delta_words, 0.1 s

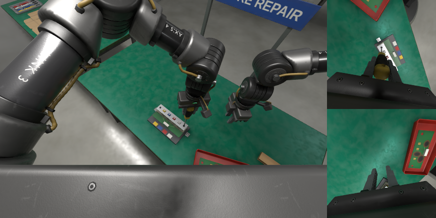R 299 563 280, 0 100 0, 0 0 -100, 26. L 109 519 287, 0 100 0, -100 0 -9, 31. Base. Head 0 60. Camera 1526, 0 87 50, 100 0 0

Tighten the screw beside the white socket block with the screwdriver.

R away 1 L down 1 away 1 tipaway 0 close 31 B500500500
